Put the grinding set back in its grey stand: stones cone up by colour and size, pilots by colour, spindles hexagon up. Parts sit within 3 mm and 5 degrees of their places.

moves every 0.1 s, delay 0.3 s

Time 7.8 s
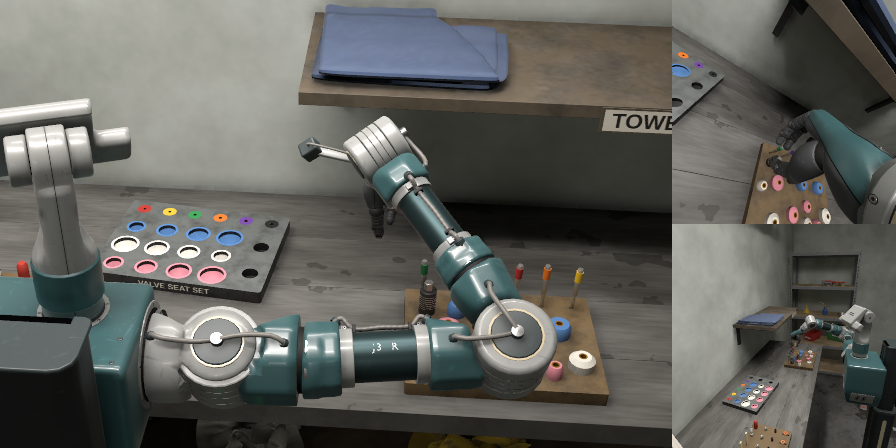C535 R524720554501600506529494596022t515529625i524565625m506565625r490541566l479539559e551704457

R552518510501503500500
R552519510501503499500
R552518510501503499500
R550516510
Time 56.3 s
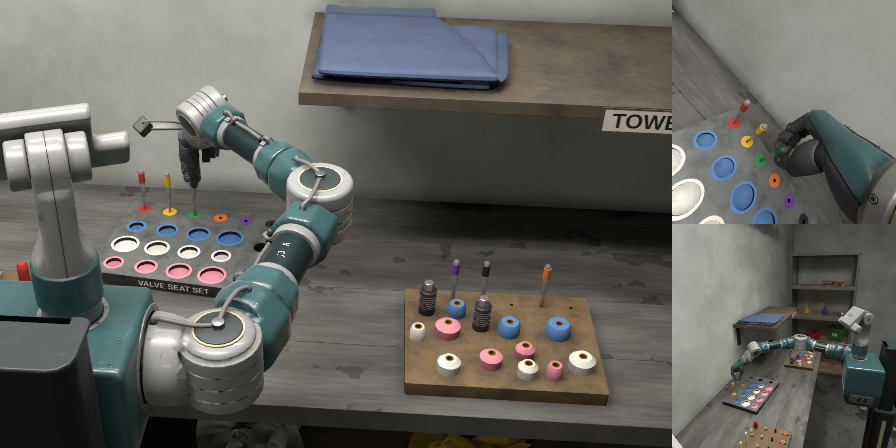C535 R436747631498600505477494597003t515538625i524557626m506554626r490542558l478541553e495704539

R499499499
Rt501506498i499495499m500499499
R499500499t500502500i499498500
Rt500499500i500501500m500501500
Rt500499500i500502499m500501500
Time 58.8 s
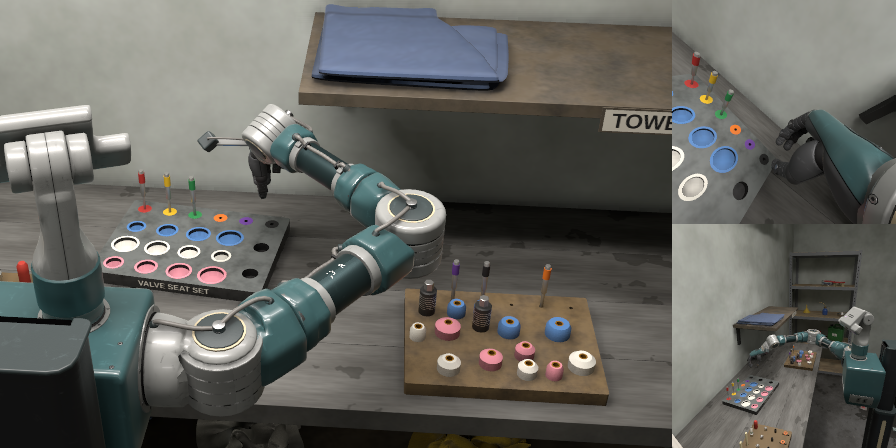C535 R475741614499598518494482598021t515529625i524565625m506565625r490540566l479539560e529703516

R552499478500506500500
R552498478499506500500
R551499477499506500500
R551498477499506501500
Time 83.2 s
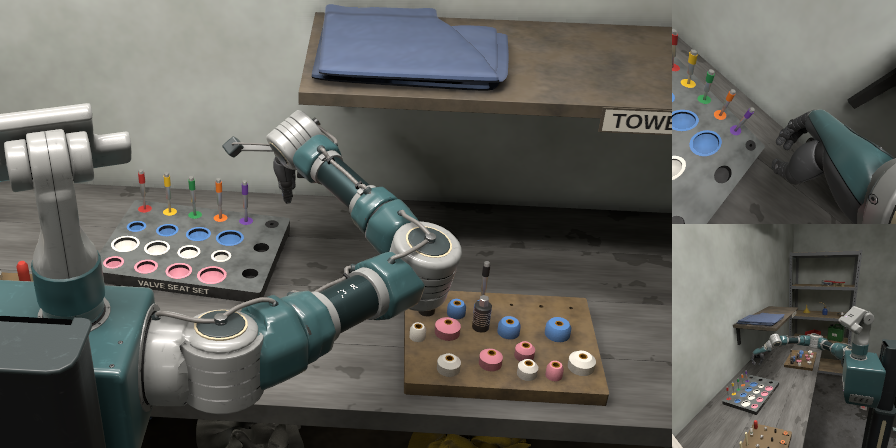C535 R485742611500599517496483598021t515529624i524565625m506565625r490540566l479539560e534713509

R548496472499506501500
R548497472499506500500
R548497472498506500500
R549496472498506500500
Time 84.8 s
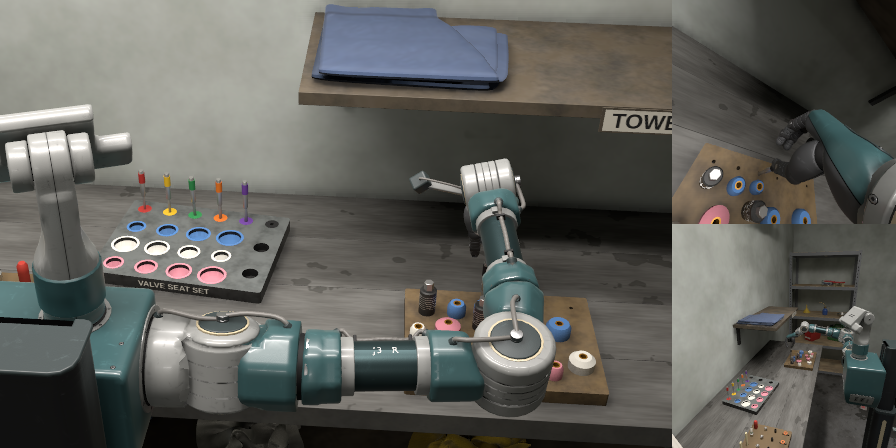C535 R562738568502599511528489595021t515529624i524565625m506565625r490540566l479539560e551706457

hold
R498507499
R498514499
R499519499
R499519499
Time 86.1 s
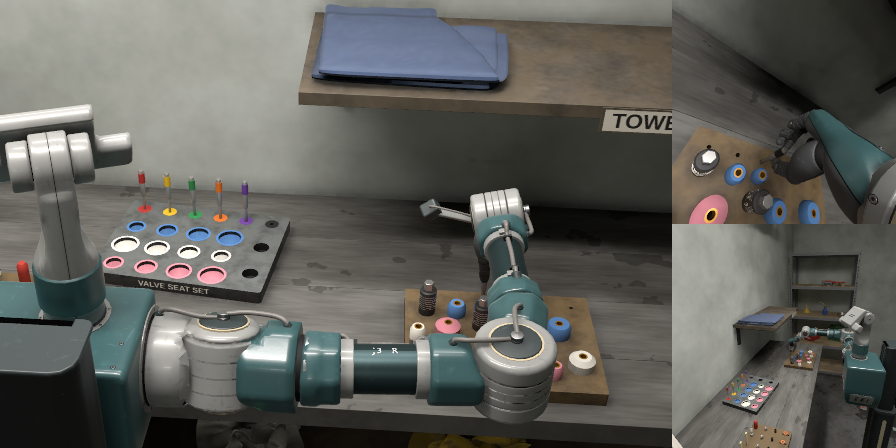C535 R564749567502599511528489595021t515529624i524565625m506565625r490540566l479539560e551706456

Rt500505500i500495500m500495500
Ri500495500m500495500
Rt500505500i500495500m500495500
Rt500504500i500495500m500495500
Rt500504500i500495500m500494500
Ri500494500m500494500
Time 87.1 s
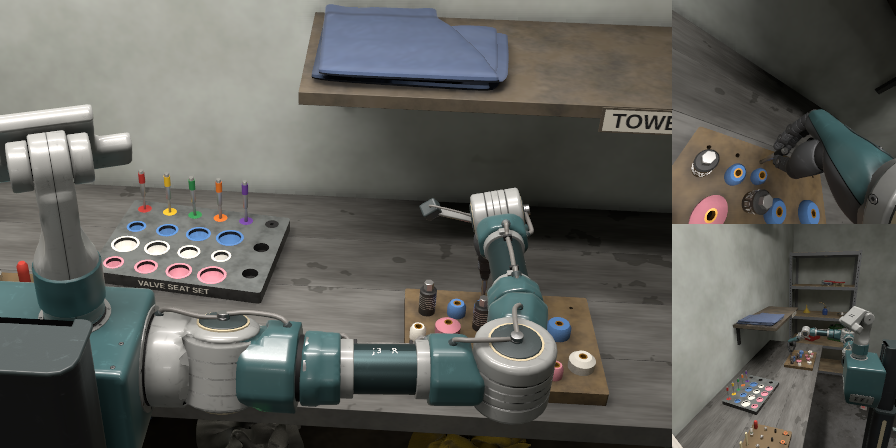C535 R564749567502599511528489595005t515535625i524555626m507555626r490540566l479539560e551706456

Rr500500497l501501497
Rt500507498r500500497
Rl500500498
Ri499495498m500497499r500501498l500500498
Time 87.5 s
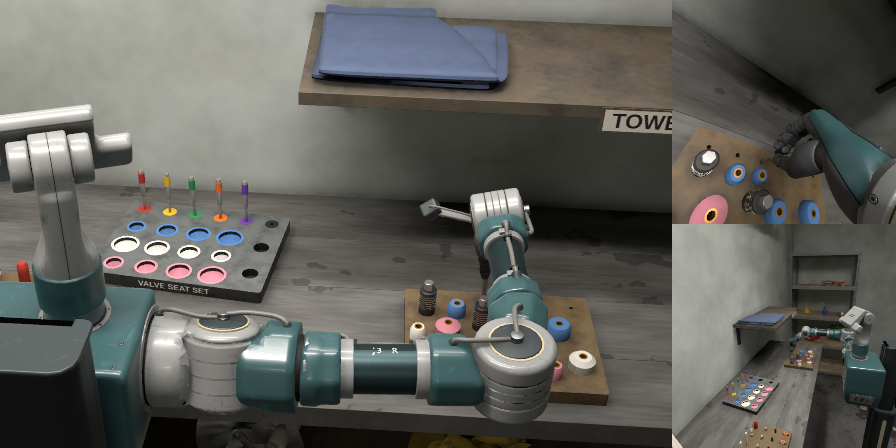C535 R564749567502599511528489595004t515537624i524556626m506556626r490540563l479539557e551707456

R499498499
R499493499
R499485500r499501499l500501499
R497478501
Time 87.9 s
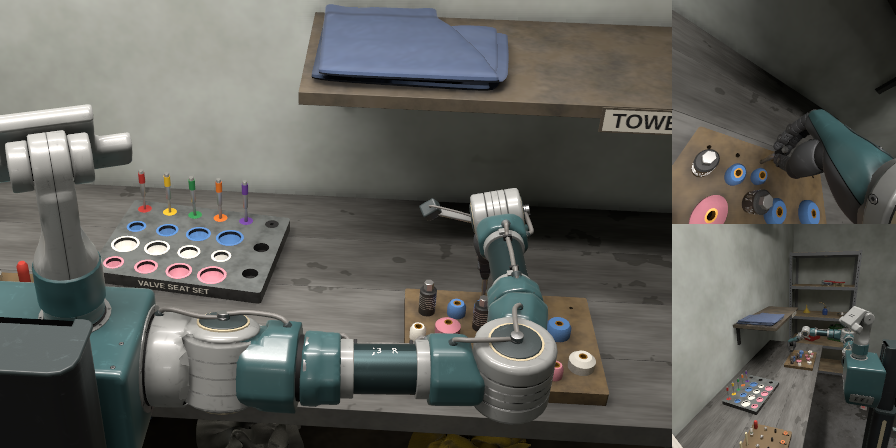C535 R564749567502599511528489595003t515537624i524555626m506555625r491541560l479540554e551706456

R492475503501500499500
R478477511502498499500
R463482520503497500500
R453491526504496500500
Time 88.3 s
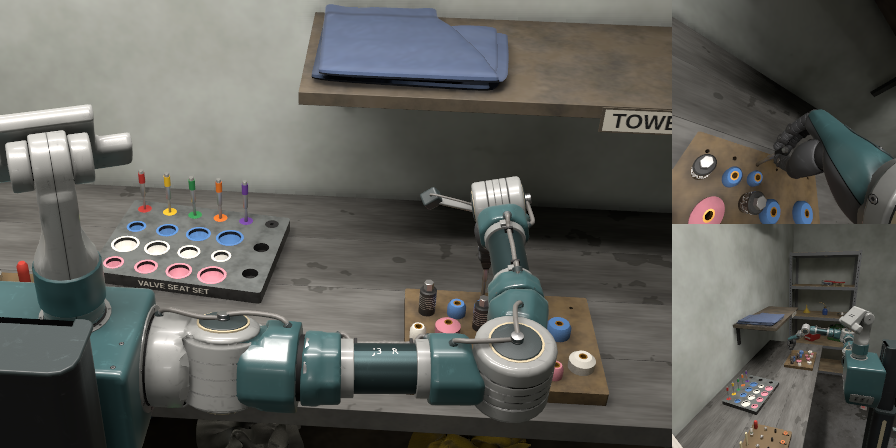C535 R563742567502599511528489595003t515537624i524555625m506555626r490542559l479541553e551706457

R449498529504495499500
R448502529504495499500
R448503529503495499500
R448503529503495499500e495501533
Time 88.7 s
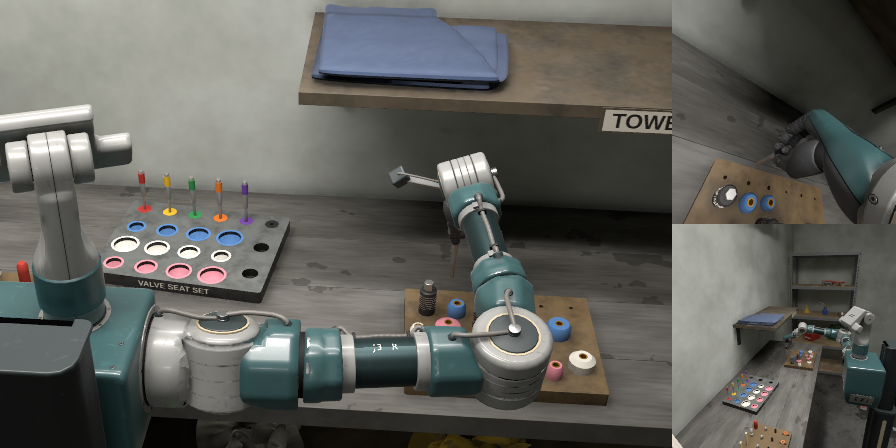C535 R547738578502599516523484596003t515537624i524555625m506555626r490542559l478541553e551709465

R447502529504495499500e493499533
R448501529504495499500
R448503529503495499500
R448502530502494499500
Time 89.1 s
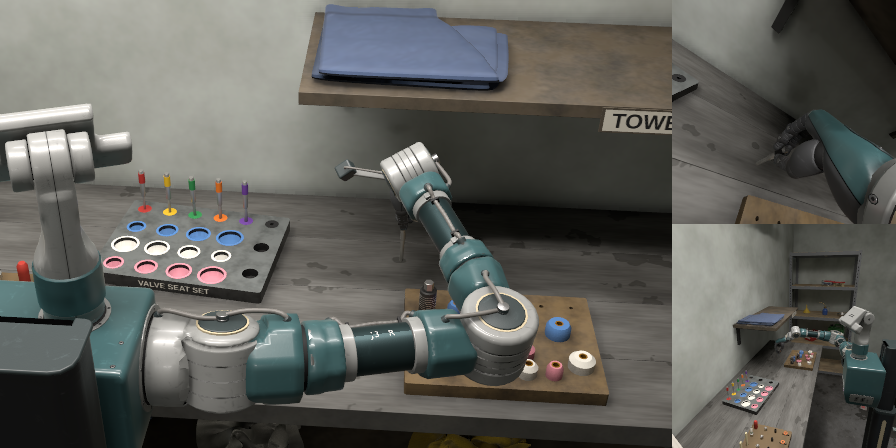C535 R526739590503598520516480597003t515537624i524555625m506555626r490542559l478541553e548710479

R448501529502494499500
R448500529502495499500e478503542
R448499529501495500500e475501542
R448498530500494500500e471499543
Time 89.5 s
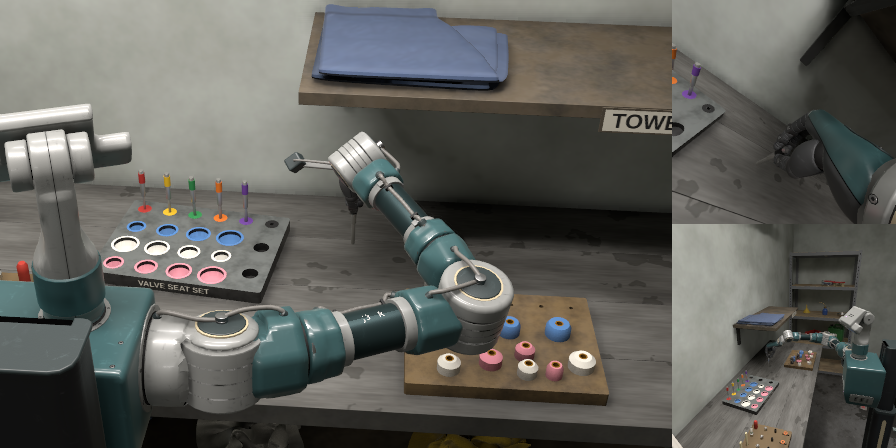C535 R505740603502597523508477597003t515537624i524555625m506555626r490542559l478541553e542713496

R449498530498494499500
R453499529495494499500
R460500525493495500500
R474503516492496501500
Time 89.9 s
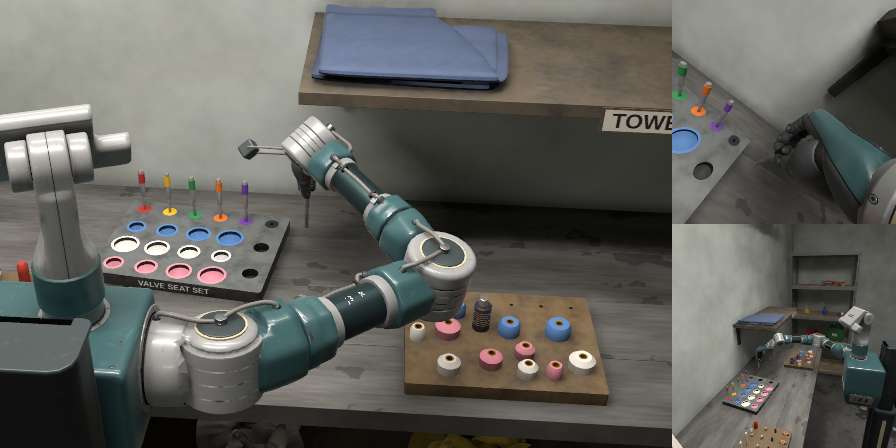C535 R484740616501597522500478597003t515537624i524555625m506555626r490542559l478541553e531713514

R488504507493497501500
R497503502
hold
hold
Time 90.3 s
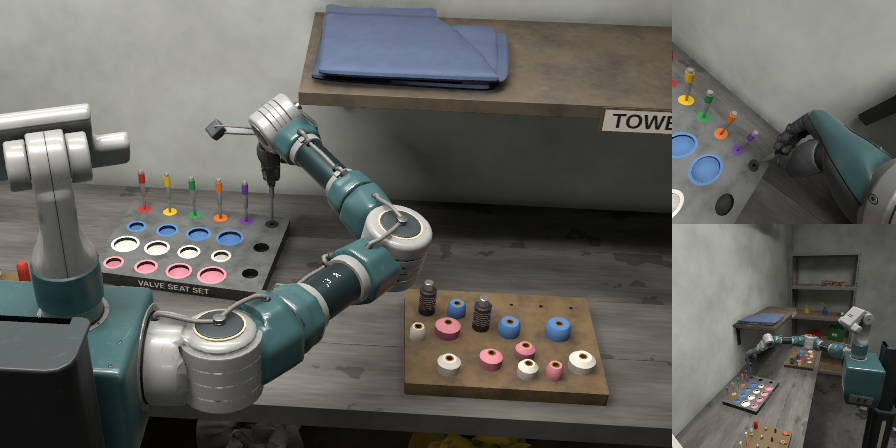C535 R473741623500599513494487599003t515537624i524555625m506555626r490542559l478541553e521712524

hold
R500500499
R500501498
R500502498
R500502499
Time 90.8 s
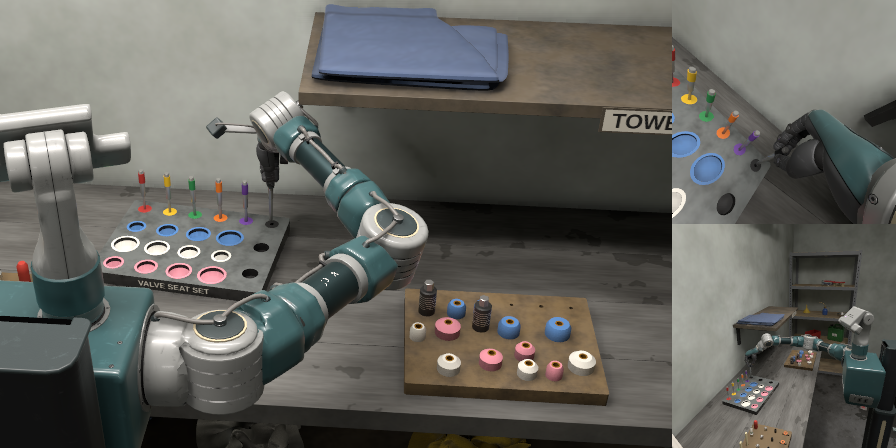C535 R473741624499599511494489599003t515537624i524555625m506555626r490542559l478541553e519712525

R500503499
R499504499
R499504499
R499504499
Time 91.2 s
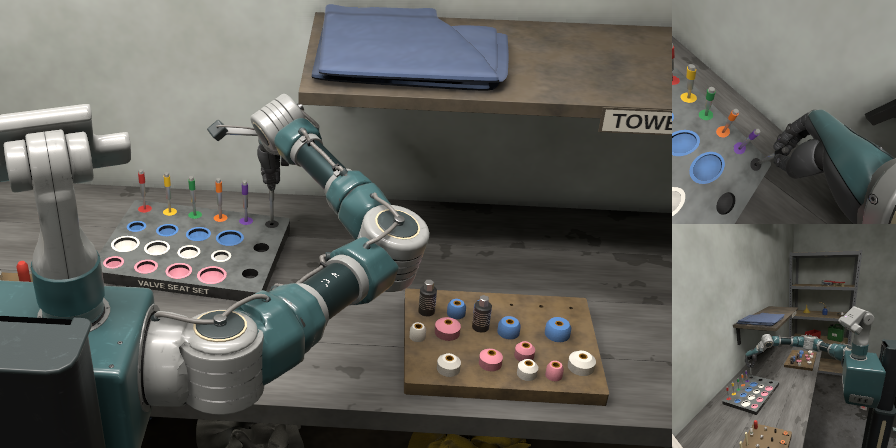C535 R473743624499599511494489599003t515537624i524555625m506555626r490542559l478541553e520713525

hold
hold
hold
R498502499
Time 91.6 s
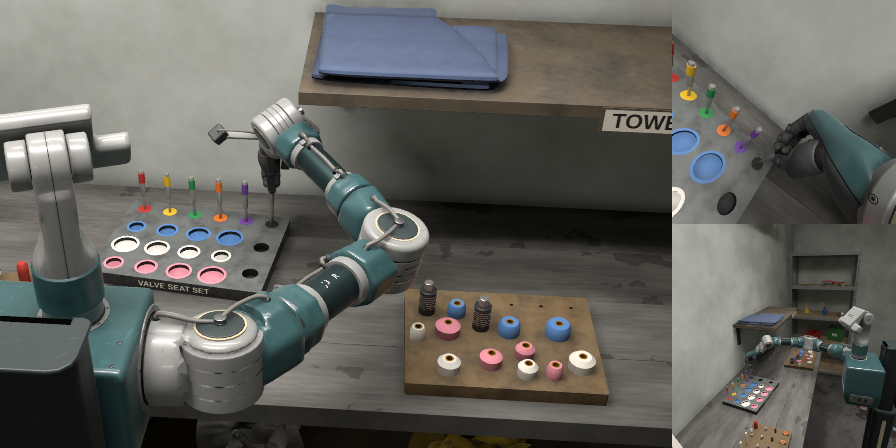C535 R473744624499599511494489599003t515537624i524555625m506555626r490542559l478541553e520713525

R498505499
R498508499
R499507499
hold
R499501499
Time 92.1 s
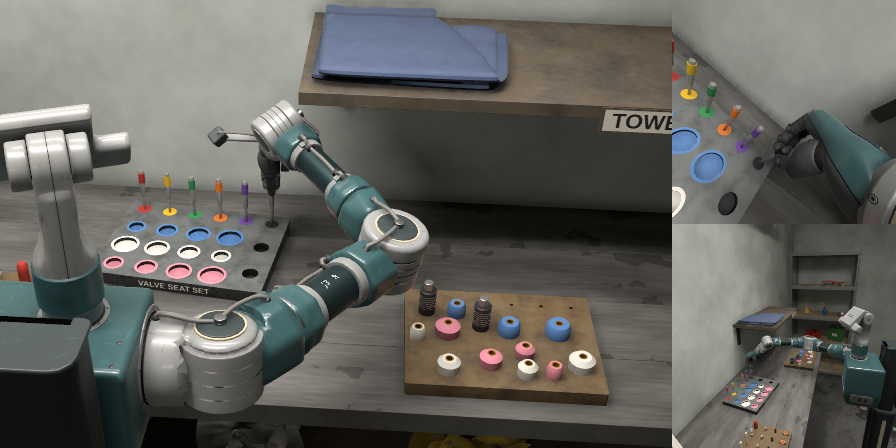C535 R473746624499599511494489599003t515537624i524555625m506555626r490542559l478541553e520715525

hold
hold
R499500499t501504499i499498499m500498499
Rt500499500i500499500m500499500
R499500499i500501500m500501500
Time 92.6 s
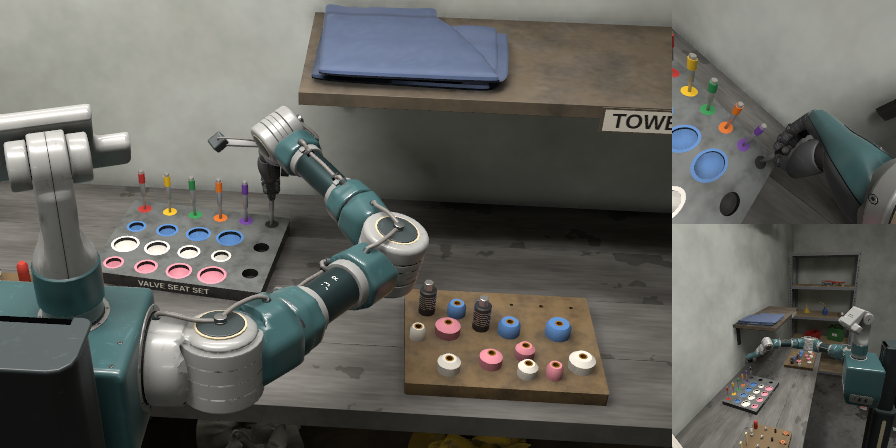C535 R473748624499599511494489599003t515537624i524555625m506555626r490542559l478541553e520715524

Rt500498500i500502500m500502500
Rt500498500i500503500m500503500
Rt500497500i500503500m500503500
Rt500493500i500509500m500509500r500500502l500500502
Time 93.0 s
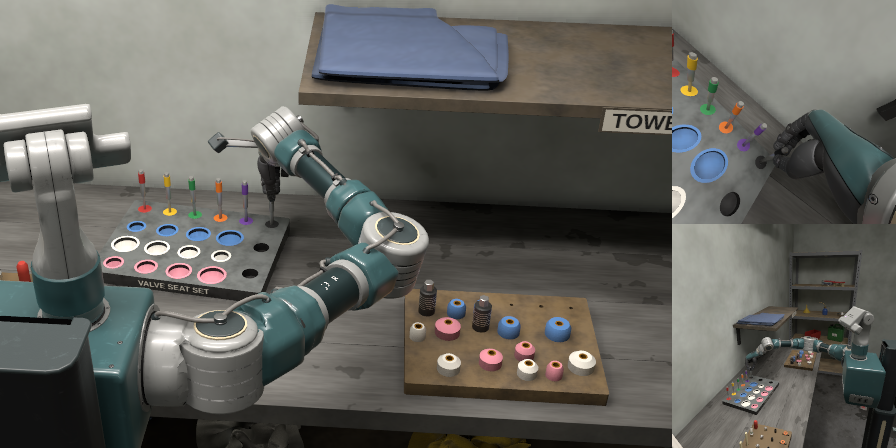C535 R473748624499599511494489599006t515535625i524556626m506556626r490542559l478541553e520715524

Rt500488500i500513500m500513500r500499505l500500503
Rt500490500l500500503
R500498499r500499505l501498503
R508495500500501500500r500500502l501498503
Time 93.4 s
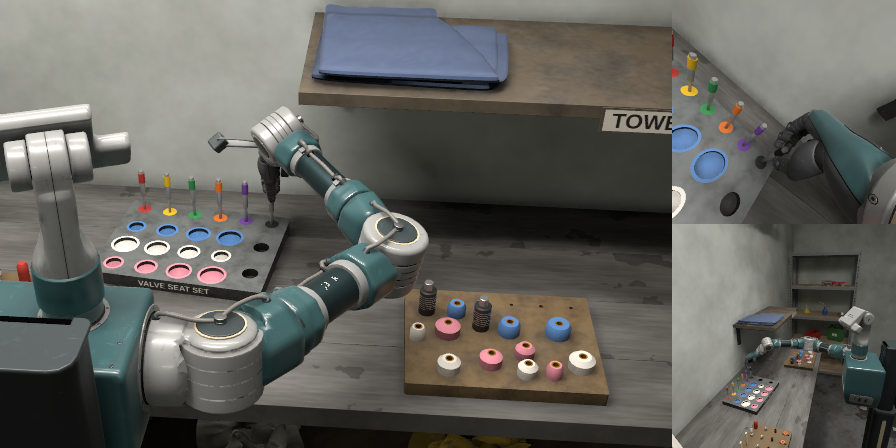C535 R473748624499599511494489599017t515530625i524563626m506562626r490542560l478541554e520715524

R519493500501502500500i499501500r500500502l501499503
R532494493502504500500l500500502
R541498484503505500500e526499476
R546499476502506500500e530498470
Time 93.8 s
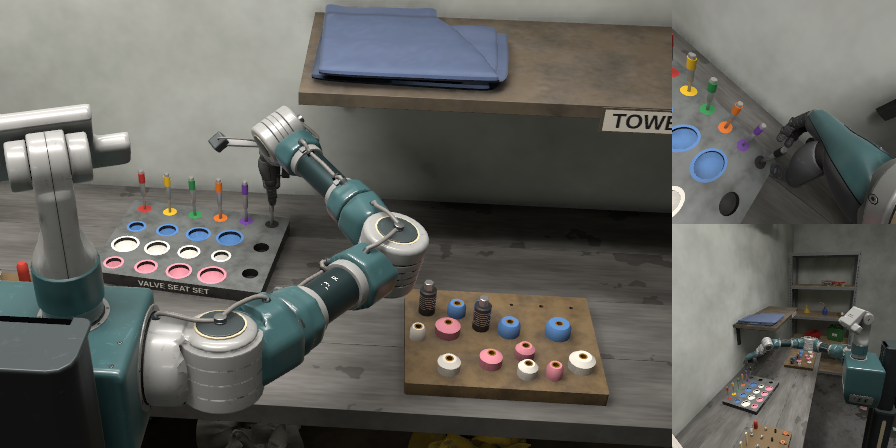C535 R475747624499599511495489599034t515522625i524571626m506571626r490540565l479539558e521715523

R546500472501506500500e529498468
R544499470500506500500
R543499469499506500500
R542498467499506500500
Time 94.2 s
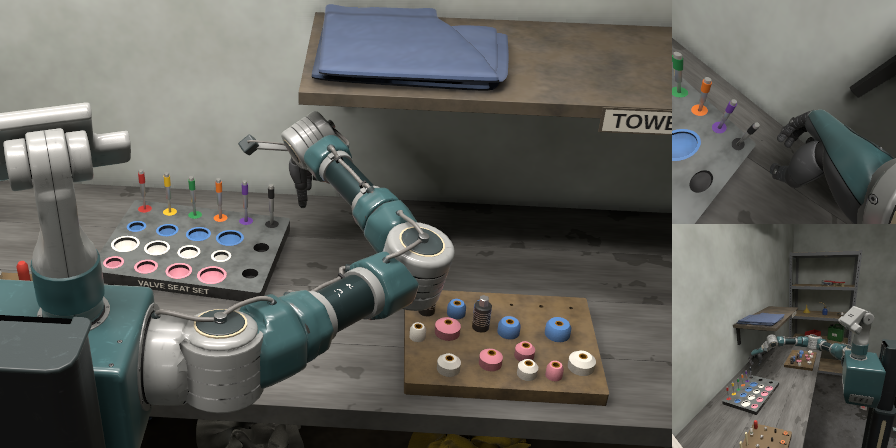C535 R490746619500599514501486599035t515522625i523572626m506571626r490540566l478539559e529714515

R540499464498505500500
R538498461498505500500
R535497460498506501500
R532498457498506501500
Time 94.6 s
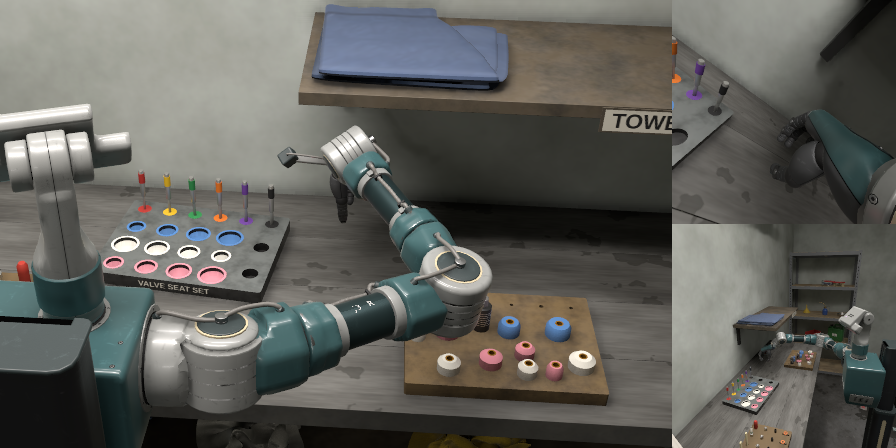C535 R508746606501599514509486599035t515522625i523572626m506571626r490540566l478539559e540714500

R530498456498506500500
R528497454498505500500
R526497454497505500500
R525497455497505501500
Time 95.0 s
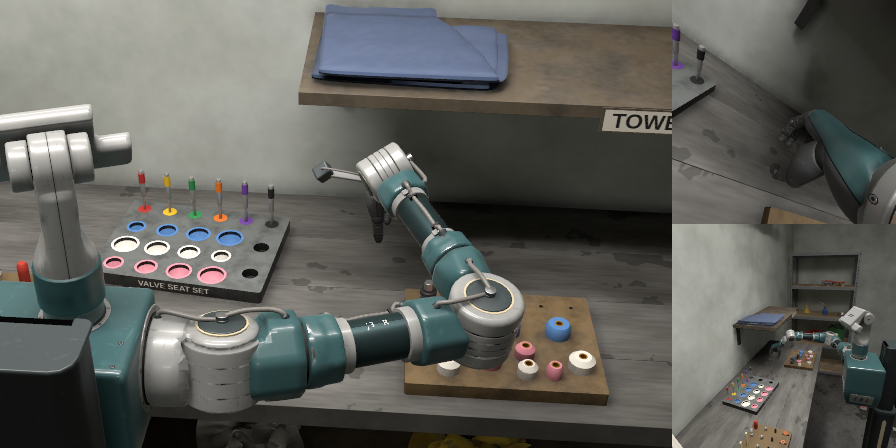C535 R525746588501599511518489598035t515522625i523572626m506571626r490540566l478539559e549711478

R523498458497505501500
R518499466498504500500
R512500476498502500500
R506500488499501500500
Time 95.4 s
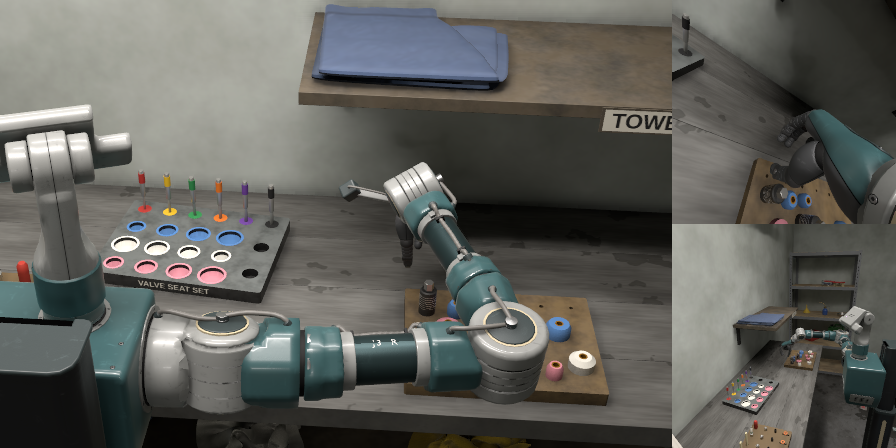C535 R534745571501600509525492597035t515522625i523572626m506571626r490540566l478539559e551708464

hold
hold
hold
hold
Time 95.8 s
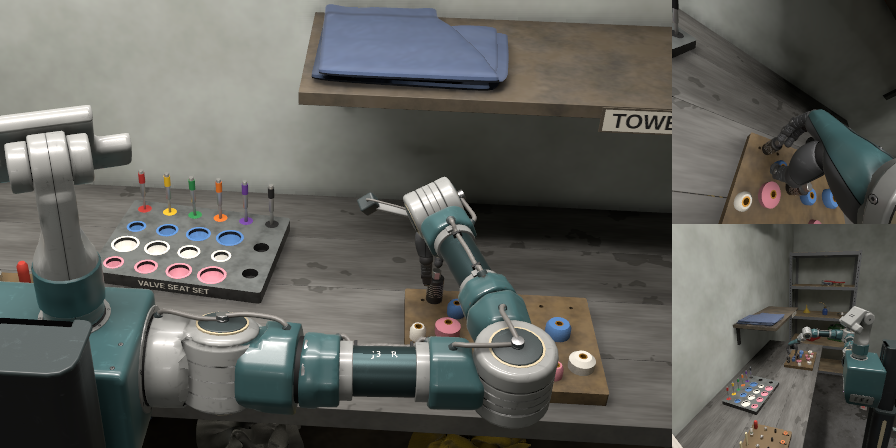C535 R540746561501600506529494596035t515522625i523572626m506571626r490540566l478539559e551706453

R502495507
R506494515
R508497520
R507503518
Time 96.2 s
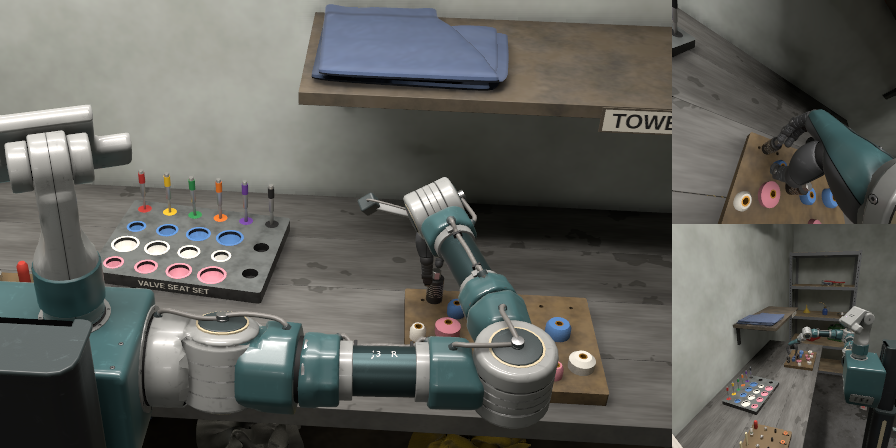C535 R540746561501600506529494596035t515522625i523572626m506571626r490540566l478539559e551706453

R504503511
hold
R499499499
hold
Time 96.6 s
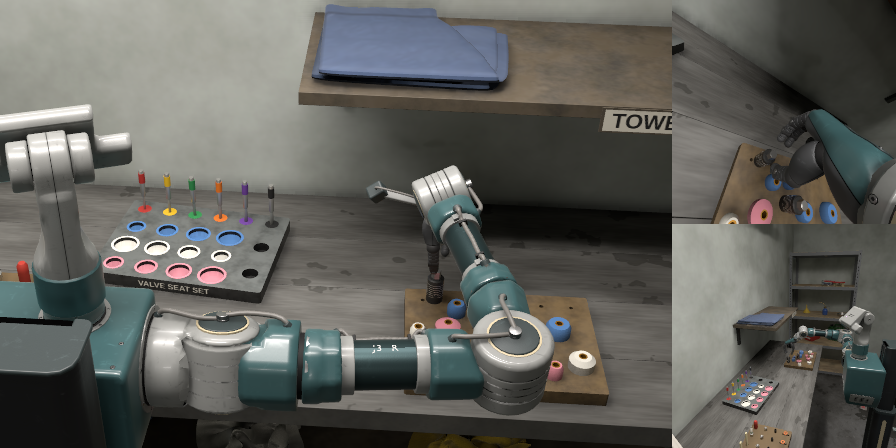C535 R544745569500600506528494596035t515522625i523572626m506571626r490540566l478539559e551707460

R499501499
R499507499
R499514499
R499519499
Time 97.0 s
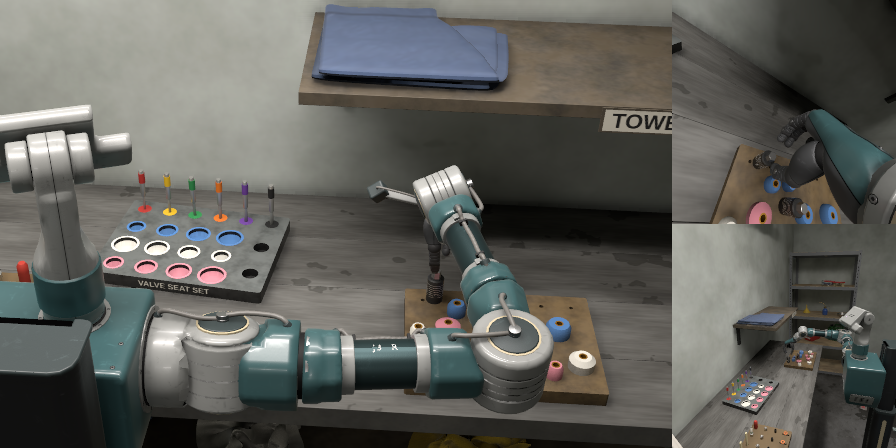C535 R544745569501600506529494596035t515522625i523572626m506571626r490540566l478539559e551708461

R499520499
R499517499
R499514498
R499508498
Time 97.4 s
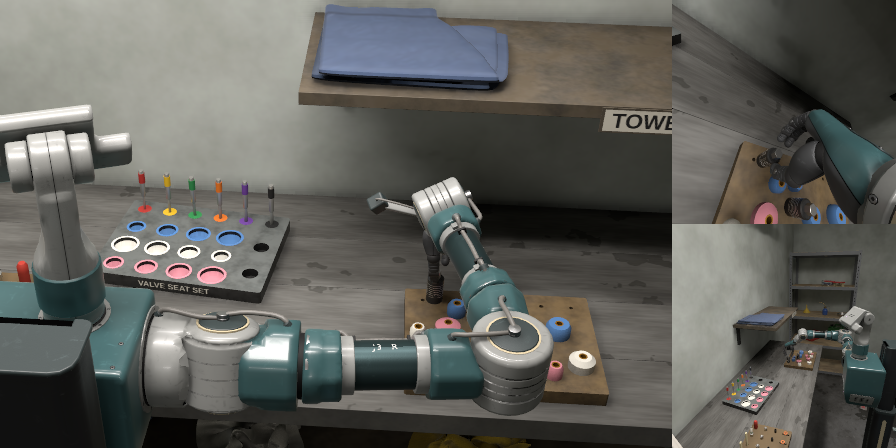C535 R544753569501600506529494596035t515522625i523572626m506571626r490540566l478539559e551708460

hold
hold
hold
Rt500506500i500494500m501494500
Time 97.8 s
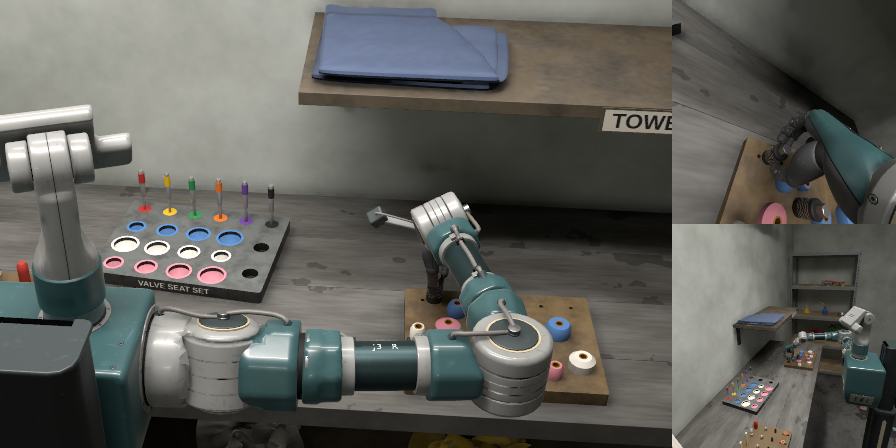C535 R544757569501600506529494596035t515522625i523572626m506571626r490540566l478539559e551708460

hold
Rt500506500i500494500m500494500
Rt500505500i500495500m500498500
Rt501505499i500496499m500497499
Rt501513496i499493498m500493497r500500497l501500498
Rt502519494i499491497m499490496
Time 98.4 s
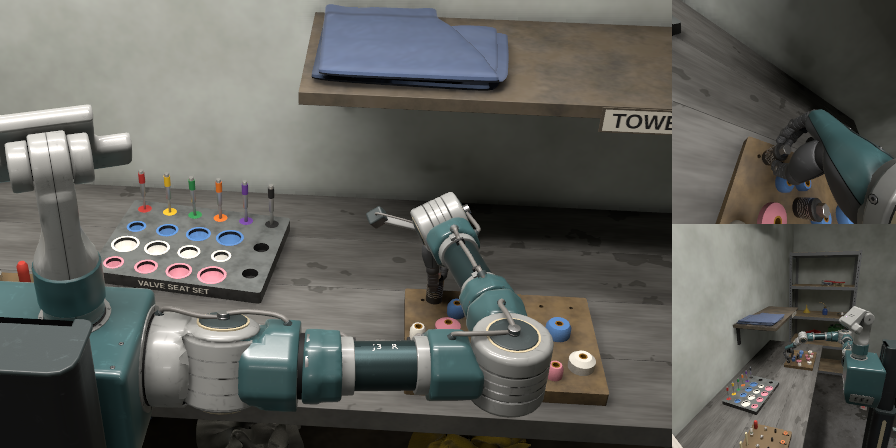C535 R544757569501600506529494596024t515527625i523566626m506566626r490540566l478539559e551708460

Rt501516495i499492497m499492496r500500497l501500497
Rt501517495i499491497m500491497r500500497
Rl501500498
Rt502518494i498490497r500500497l500500498
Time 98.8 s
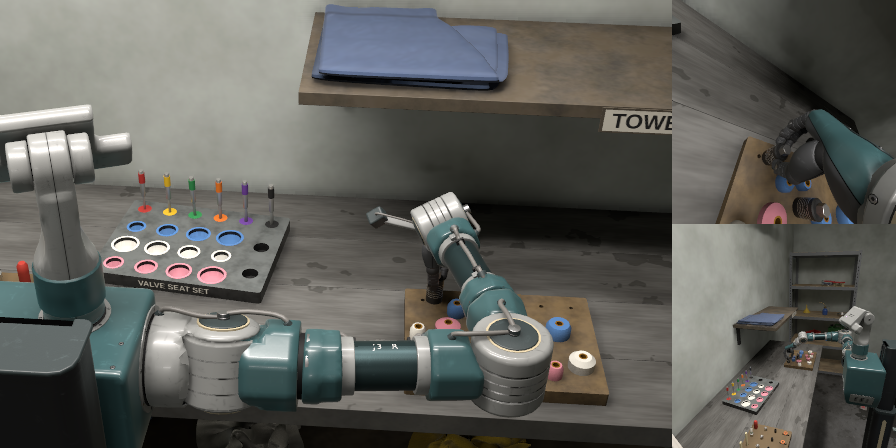C535 R544757569501600506529494596021t515529624i524565626m506564625r490540563l479539558e551708460

Rt502518495l500500498
R498497500t501516495i498491498r500501497l500500498
R495488501
R490479504500498500500m499492497r500501497l500501498
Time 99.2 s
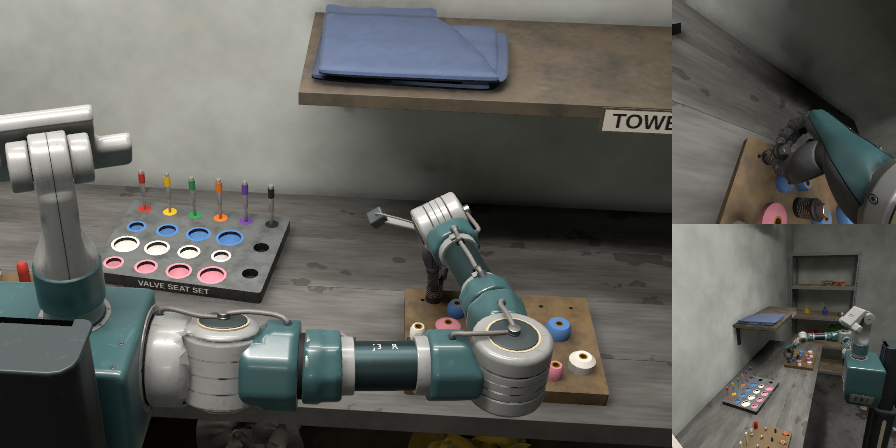C535 R544757569501600506529494596020t515529624i524565625m507564625r490540561l479539555e551708460

R476478511500496500500t501515496m499493497
R462482517500494500500t501514496i499492497r500501498
R452489522500492500500t501513497i499492498l500501499e497504532
R449495523500491500500m500494498r500501499e495504535
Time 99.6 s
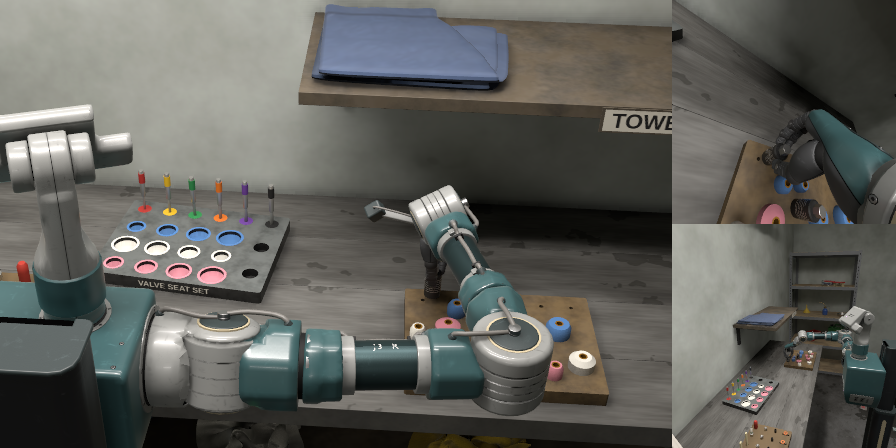C535 R543753570501600506528494596021t515529624i524565626m506564626r490541558l479540553e551708461

R447498523500491500500r499501499l500501499e493505536
R447499522500492500500i499493498e491506537
R448498523500492500500t501512497e489504538
R448499523500492500500t501511497i499494498m500495498r500501500
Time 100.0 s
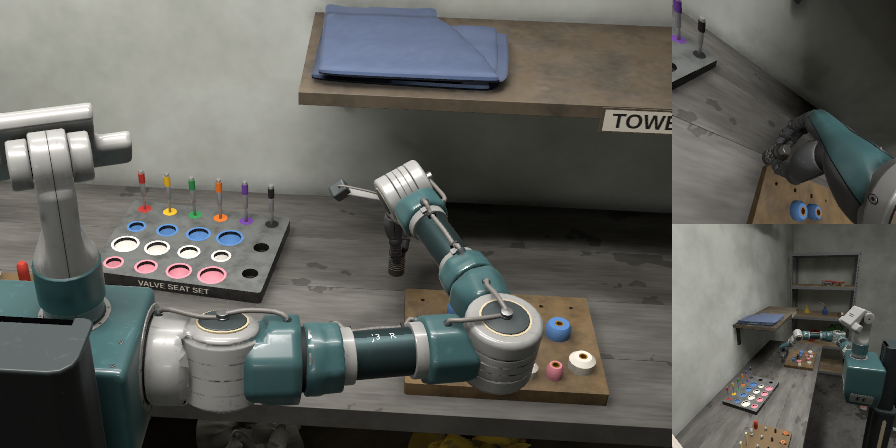C535 R523748579500600506516494599021t515528625i524564626m506563625r490542556l478541551e549711477

R448499523501491500500
R448499523501491500500t501510497
R449498523500492501500
R449499523500492501500t501512497
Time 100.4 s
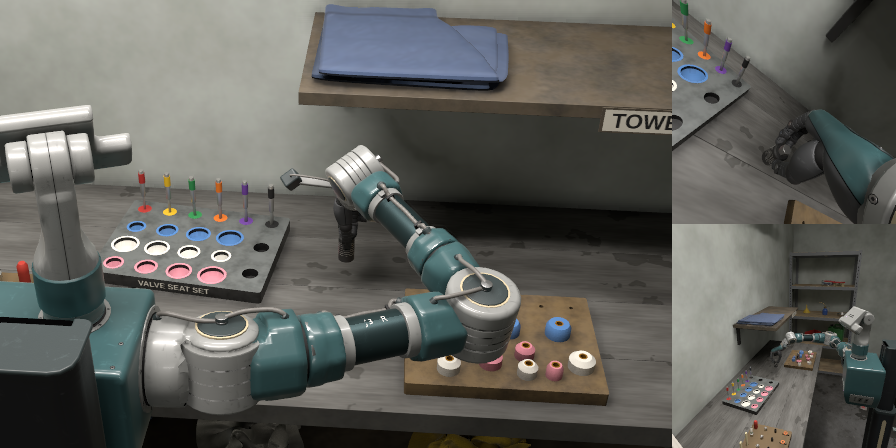C535 R502748589500600505504495600021t515528625i524564626m506564625r490543556l478542551e543713494

R451502521500492500500t501514496i498493498
R455505519500492500500t501515496m500494498e475503532
R467510514501494500500i499492498e482504521
R479512508501497500500i499492498e489504512
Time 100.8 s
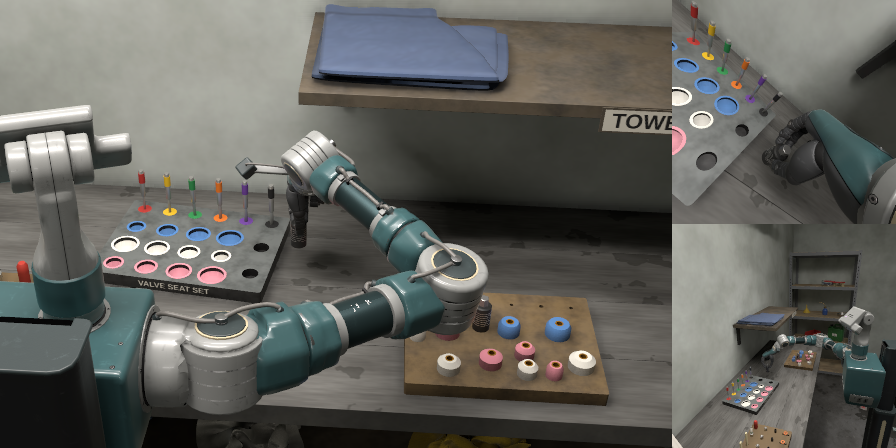C535 R481748599498600505492495600021t515528624i524564625m506563625r490543556l478542551e534715510

R491509502
R497502500
hold
Rt501513497
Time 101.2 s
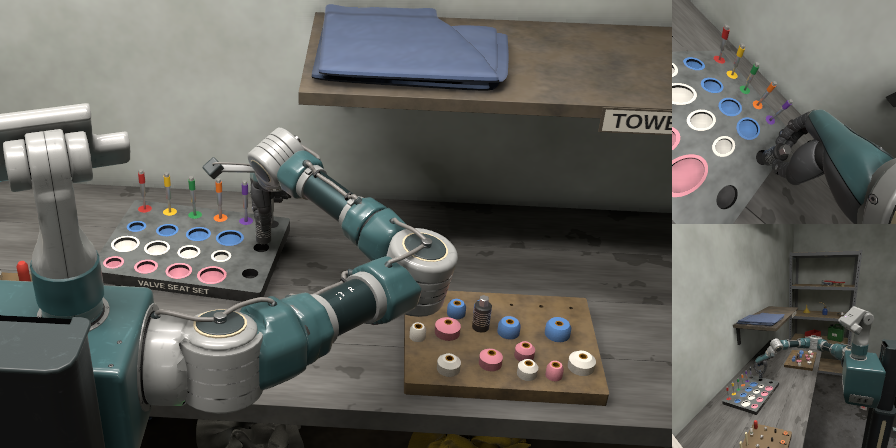C535 R469753605498600505485495599021t515529624i524564626m506564626r490543556l478542551e528716516

R499499499
R499502499
R499504500i499493498m501495498
R499505500t501512497
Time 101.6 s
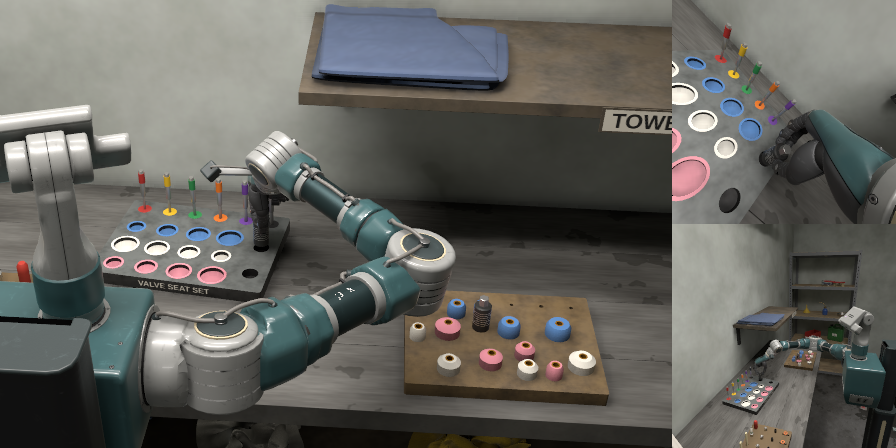C535 R469753605498600505486494599021t515528624i524564626m506563626r490543556l478542551e528716516

R499504499
R499504498t501511497m500496498
R499503499i498494498
hold
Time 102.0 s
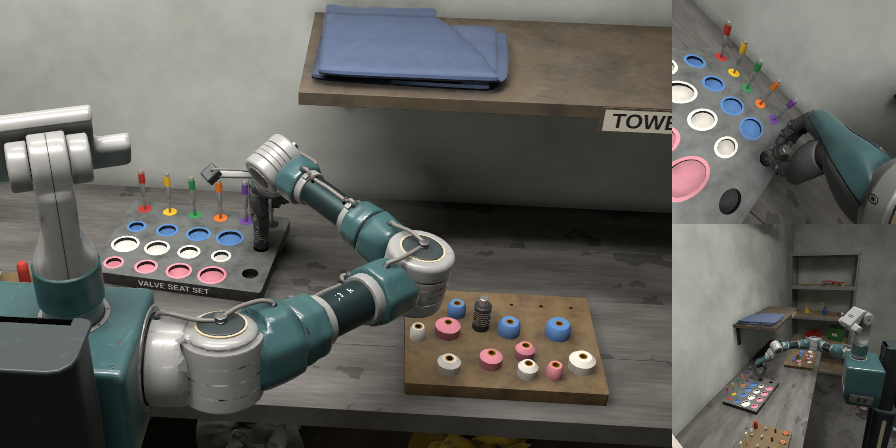C535 R469755605498600505486494599021t515528625i524564626m507564626r490543556l478542551e528717516

R499500499t502512497
Rt502513496i499493498m500495498
Rt502515496i499492498m500494498
R499499499
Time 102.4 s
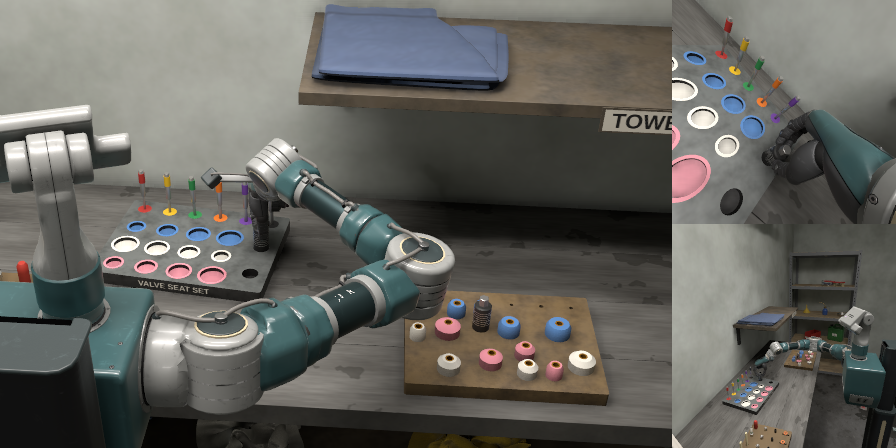C535 R469756605498600505486494599021t515528624i523564625m507564625r490543556l478542551e528718516

R499501499t501515496
R499504499
R499506498
R499506498t501514496
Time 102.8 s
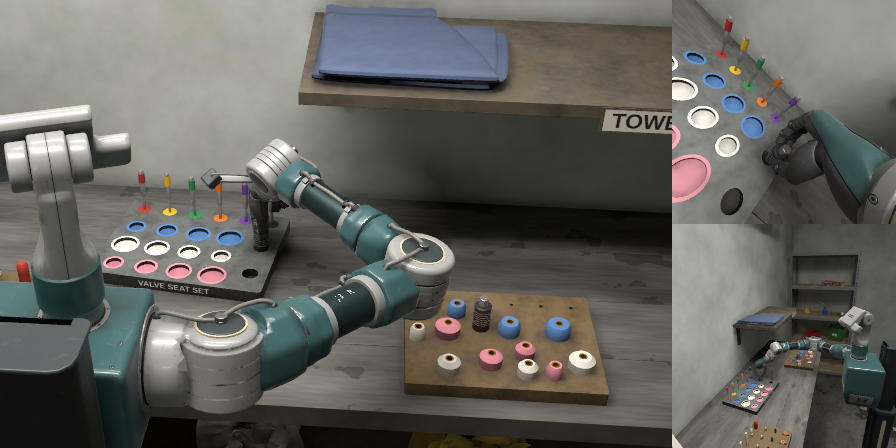C535 R469757605498600505486494599021t515529624i524565626m507564625r490543556l478542551e528718516

hold
hold
hold
R498500499t501507498i499496499m500497499
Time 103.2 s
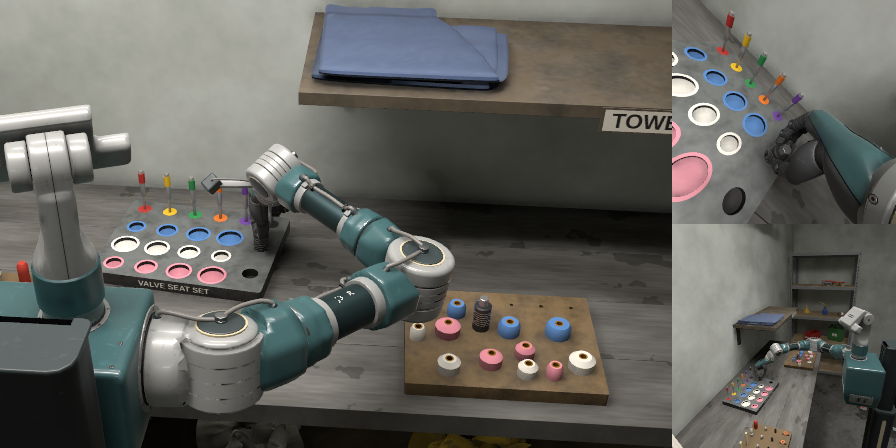C535 R469759605498600505486495599021t515529624i524565626m507564625r490543556l478542551e528719515

Rt500501500i500499500m500499500
R499500499t500499500i500501500m500501500
Rt500499500i500502500m500502500
Rt500498500i500503500m500503500
Rt500498500i500503500m500503500
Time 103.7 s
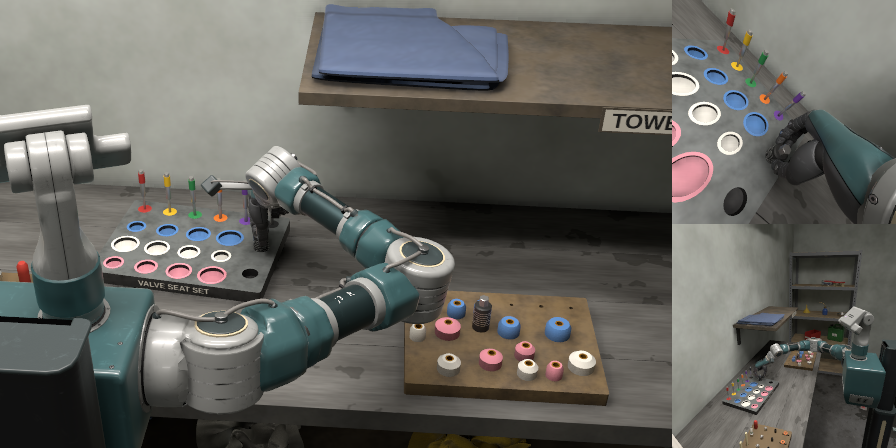C535 R469760605498600505486494599022t515528624i524565626m507564626r490543556l478542551e528719515

Rt500495500i500505500m500506500r500498503l500499503
R499499499t500497500m500504500r500499503
R499498499i500502500r500498507l501498506
R499495499r500500504l501500504
